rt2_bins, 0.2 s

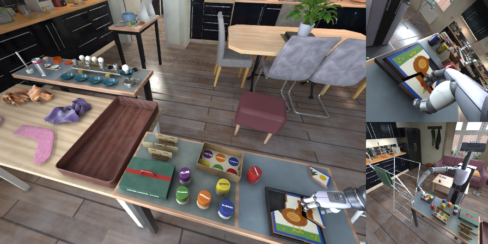R 483 -320 878, 0 0 -100, -13 99 0, 40, tips 12 13 104, 20 66 105, 6 66 105, -9 36 47. Base. Camera 125 31 1510, 64 29 -71, 41 -91 0

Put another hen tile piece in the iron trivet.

0 128 128 128 128 128 128 119 129 123 128 128 131 128 128 131 128 128 128 128 128 128 128
